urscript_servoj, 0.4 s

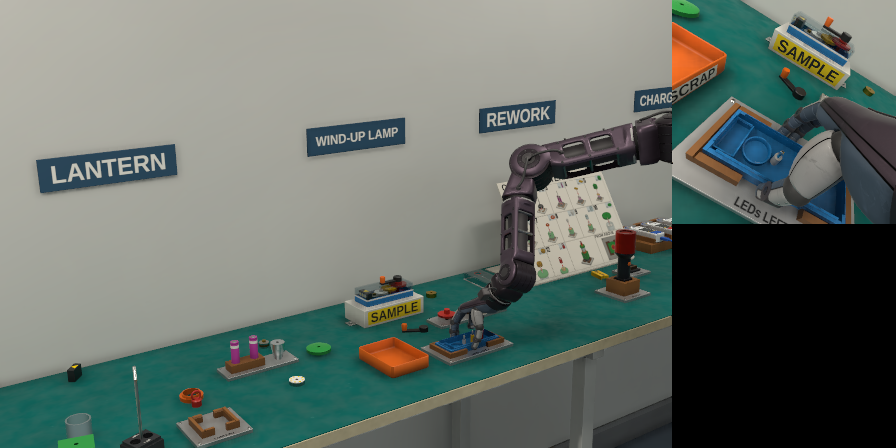R joints 80 29 -135 87 -138 67 -15, 523 -233 23, 25 7 -97, 33 -94 1, 51, tips 12 8 104, 20 71 106, 5 71 105, -9 36 47, -18 35 43. Torso joints 751. Base. Camera 1146 1350 737, -20 -95 -25, -98 22 -3
servoj([1.3927, 0.5120, -2.3547, 1.5131, -2.4152, 1.1744, -0.2532])
rq_move(95)
set_thumb([0.012, 0.008, 0.104])
set_index([0.020, 0.071, 0.106])
set_middle([0.005, 0.071, 0.105])
set_ring([-0.009, 0.036, 0.047])
set_little([-0.018, 0.035, 0.043])
set_torso([0.751])
set_base([0.000, 0.000, 0.0000])

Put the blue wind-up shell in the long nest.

rq_move(37)
set_thumb([0.013, -0.002, 0.104])
set_index([0.020, 0.081, 0.106])
set_middle([0.005, 0.080, 0.105])
set_ring([-0.009, 0.035, 0.050])
set_little([-0.018, 0.035, 0.045])
